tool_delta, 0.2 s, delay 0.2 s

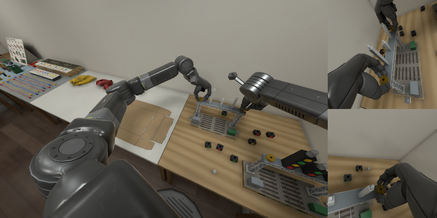R 381 420 383, 0 100 8, 90 -3 44, 20, tips 12 28 125, 24 63 126, 6 63 125, -10 40 62, -21 39 55. L 189 420 470, 3 100 -7, -99 2 -11, 18, tips 17 -30 124, 24 -63 125, 7 -64 125, -10 -42 56, -22 -41 51. Base. Head 40 43. Camera 587, -3 72 69, 100 4 0

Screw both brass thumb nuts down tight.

R500501501500499505486t508504500i500500500m500500500r500500503l500500503 L500499500500500505483t498477492i498511497m499511495r499499500l501500501 B500500500 E499500
